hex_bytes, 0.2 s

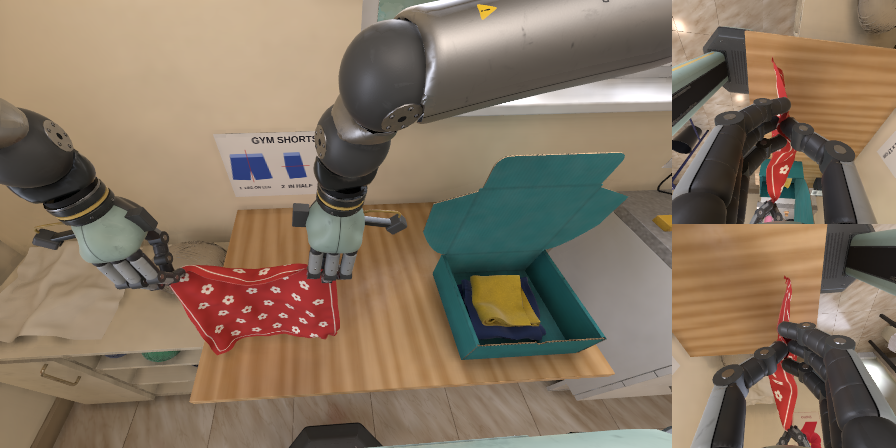R -17 385 251, -14 99 -1, 7 0 -100, 0, tips 0 -5 143, 23 3 144, 0 11 147, -23 3 145. L -276 385 239, 15 99 1, -9 0 100, 0, tips 0 5 143, 23 -3 145, 0 -11 148, -23 -2 145. Base. Camera 715, 0 75 66, 100 0 0

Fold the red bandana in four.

7FF7FB7F7800800800FFF8008008008008008008008008008008008007FC7F47F0800800800FFF8008008008008108008008008008008008007FC800800
